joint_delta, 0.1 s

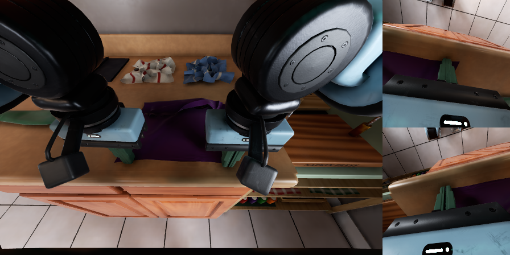R joints 148 29 -88 126 113 -89 98, 360 -78 913, 0 0 -100, 2 100 0, 2. L joints 147 39 -87 130 113 -93 89, 368 136 913, 1 2 -100, 4 100 2, 0. Torso joints 261. Base. Head 0 49. Camera 235 0 1159, 66 0 -75, 0 -100 0

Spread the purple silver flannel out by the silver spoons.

R498497498499498502502502 L498495497499496500503503 B500500500 E501500
